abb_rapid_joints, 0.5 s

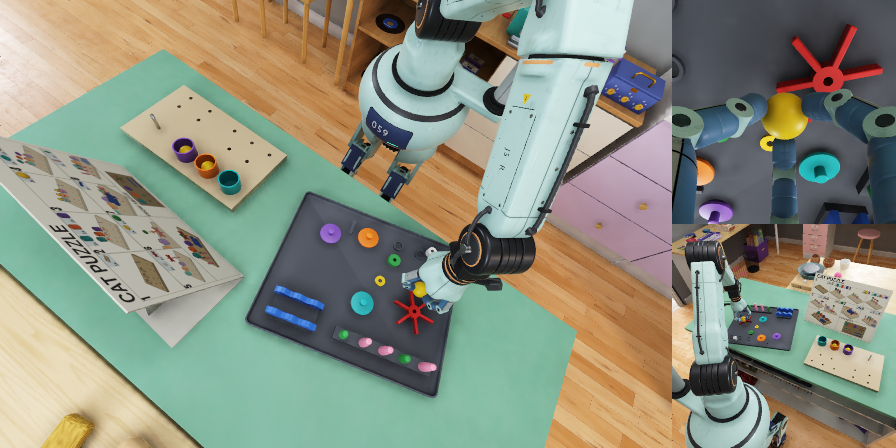R joints -34 39 97 -7 38 44, 420 298 75, 0 0 -100, 100 -8 0, 28, tips 0 -22 147, 20 11 146, -19 11 146. Torso joints 274. Base. Camera 697 154 688, -41 -13 -90, -57 81 14
MoveAbsJ [-33.8,38.6,96.7,-7.0,38.1,43.8], vmax, fine, tool0;
g_MoveTo 27.9;
Set_thumb [0.0,-21.5,146.5];
Set_index [19.5,11.0,146.1];
Set_middle [-18.9,11.2,146.2];
Set_torso [273.8];
Set_base [0.0,0.0,0.0];

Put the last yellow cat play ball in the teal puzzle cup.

MoveAbsJ [-21.6,31.5,106.8,-6.0,34.3,31.6], vmax, fine, tool0;
g_MoveTo 12.4;
Set_thumb [0.0,-12.4,142.5];
Set_index [8.4,5.0,141.1];
Set_middle [-7.8,4.1,141.2];
